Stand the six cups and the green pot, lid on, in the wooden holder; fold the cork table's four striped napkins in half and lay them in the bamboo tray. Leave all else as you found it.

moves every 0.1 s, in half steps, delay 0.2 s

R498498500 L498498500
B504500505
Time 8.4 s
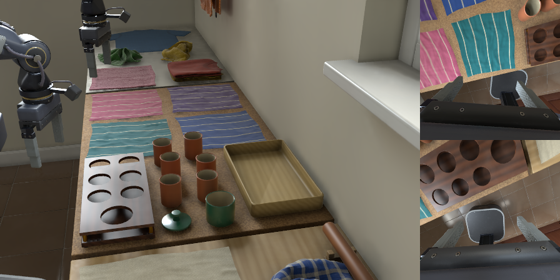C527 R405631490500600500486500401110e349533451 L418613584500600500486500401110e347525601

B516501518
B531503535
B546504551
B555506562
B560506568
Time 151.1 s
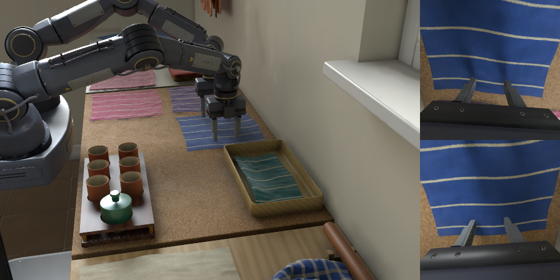C527 R509668579500600500598500520057e456580527 L499668623500600500402500480057e431572636

hold
L498500500
R496506500 L498508502
R496514500 L498516504
R496520498 L496520504
R496518498 L498516502
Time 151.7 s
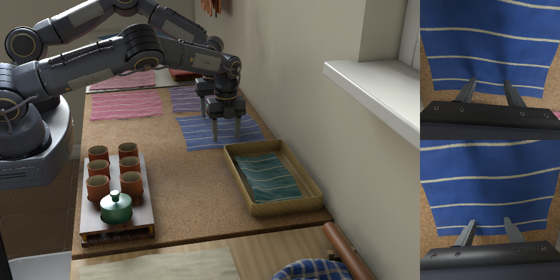C527 R509668579500600500598500520057e456581528 L499668623500600500402500480057e431572636

R496514498 L498514500500500500497
R498514498500500500497 L498512500500500500496
R498512498 L498510500500500500509
R496510498
R496508498500500500509 L498508500
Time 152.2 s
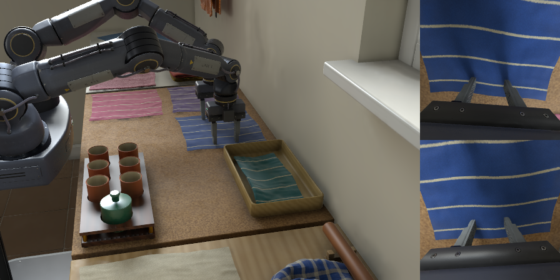C527 R509670579500600500598500520057e456582528 L499670624500600500402500480057e432574636

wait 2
R498506498 L496506500
hold
R498506498500500500496 L496506500500500500496
hold
L496508500
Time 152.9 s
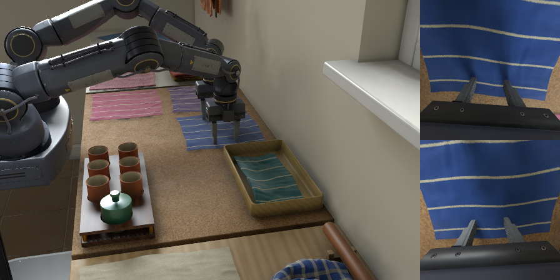C527 R508670579500600500598500520055e456582528 L500670624500600500402500480055e432574636

hold
hold
hold
R498508498500500500495 L496506500500500500495
hold
R498506498500500500495 L498508500500500500495
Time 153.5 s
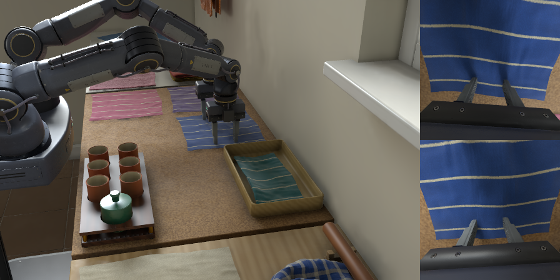C527 R508670579500600500598500520048e456582528 L499670624500600500402500480048e432574636

hold
R498508500500500500495 L498508500500500500495
hold
R498506500500500500495 L496506500500500500495
hold
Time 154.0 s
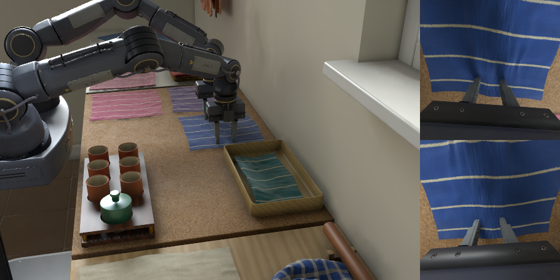C527 R508670579500600500598500520039e456582528 L499670624500600500402500479039e432574636

R498508498500500500496 L496508500500500500496
hold
R498506498500498500494 L498508500500500500495
hold
R498506498500500500496 L498508500500500500495
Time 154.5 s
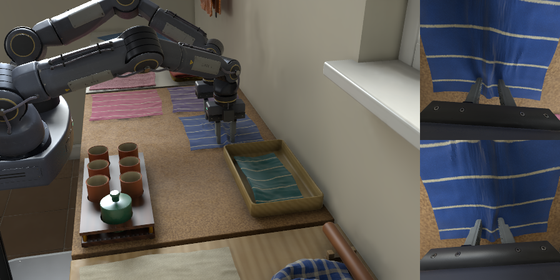C527 R508670579500600500598500520027e456582528 L499670624500600500402500479028e432574636

R498508498
R498508498500500500495 L496506500500500500495
hold
R498506498500500500495 L498508500500500500495
hold
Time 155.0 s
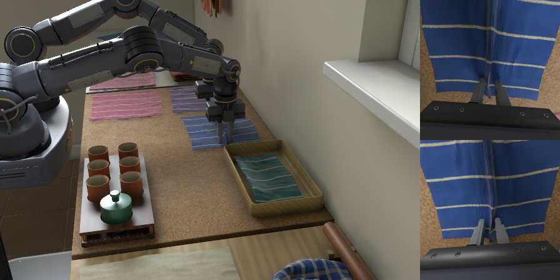C527 R508670579500600500598500520020e456582528 L499670624500600500402500479019e432574636

R498506498500500500495 L498508500500500500495
hold
R498508498500500500497 L496506500500502500497
hold
R498506498500500500497 L496508500500500500497
